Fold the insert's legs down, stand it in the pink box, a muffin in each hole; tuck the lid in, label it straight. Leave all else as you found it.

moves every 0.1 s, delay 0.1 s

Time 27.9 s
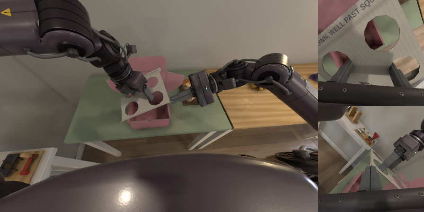C557 R509579304409535478459430559000e624571261 L483590316533594508585473454075e393516274 E494557

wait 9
R500499498500500500540
R500499498500500500540
R500499498500500500540
R500500498500500500540
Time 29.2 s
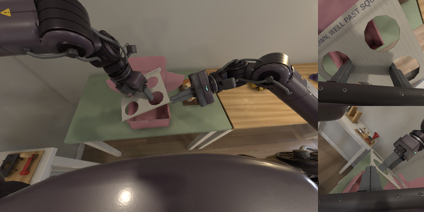C557 R509579304409535478459430559006e624571261 L483590316534594508585473454075e393516274 E494557

R500500498500500501536
hold
hold
hold
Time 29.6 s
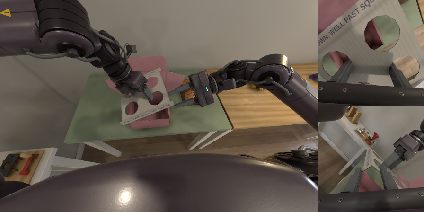C557 R510579304409534478460430559040e624571261 L483590316534594508585473454075e393516274 E494557

R501498499
R508496500
R514493504501499500484
R512493515507497501500
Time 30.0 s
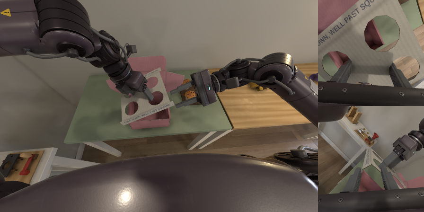C557 R512578304409535478460430559042e625570260 L483590316534594508585473454075e393516274 E494557

R505494528513495503500
R497496537517494504500
R490498542519493504500
R486498543521492504500
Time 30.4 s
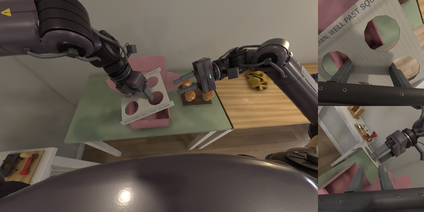C557 R513576321409534478460416536026e618573274 L482590316534594508585473454075e393516274 E494557

R486497542521492504500
R488497541521493505500
R489497539520493505500e480482531
R491498530516495503500
